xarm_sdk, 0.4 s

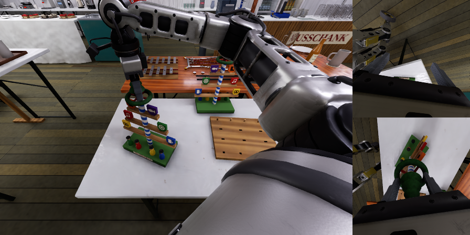R 480 -176 344, 1 -1 -100, 96 -28 1, 62. L 301 356 254, 7 -25 -97, 97 26 0, 110. Base. Head -38 45. Camera 104 -50 592, 56 -43 -71, -61 -79 0
right.set_servo_cartesian([480.0, -175.8, 344.3, 179.4, 0.5, 73.9])
right.set_gripper_position(482)
left.set_servo_cartesian([301.3, 355.9, 253.7, 179.8, 15.1, 105.1])
left.set_gripper_position(850)
base.move(0.0, 0.0, 0.0)
head.move(-37.7, 45.1)

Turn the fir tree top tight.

right.set_servo_cartesian([480.0, -175.6, 344.7, 179.7, 0.7, 124.3])
left.set_servo_cartesian([301.3, 355.9, 253.6, 179.8, 15.1, 105.1])
